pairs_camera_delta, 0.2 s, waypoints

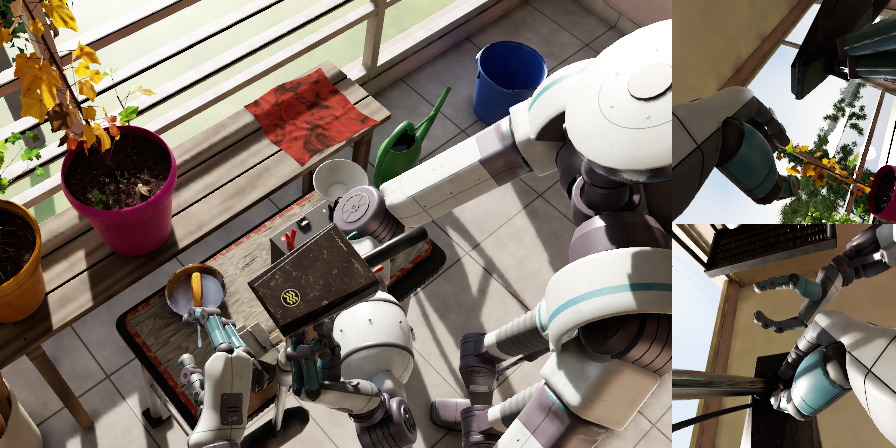R -40 150 1092, -19 -97 -13, -56 21 -80, 7, tips 21 39 153, 24 78 155, 8 55 93. L -200 171 1026, -56 -37 74, -34 92 20, 44, tips 22 -26 153, 30 -90 155, 6 -90 154. Camera 1633, 6 -55 -84

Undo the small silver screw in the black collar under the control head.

R: rotation rx=+0.0 ry=+0.0 rz=-0.1 grip=-3 thumb thumb_x=+0 thumb_y=+4 thumb_z=+0 index index_x=+0 index_y=-2 index_z=+0 middle middle_x=+0 middle_y=+0 middle_z=+0 | L: position x=+0 y=+0 z=+0 thumb thumb_x=+0 thumb_y=+0 thumb_z=+0 index index_x=+0 index_y=+0 index_z=+0
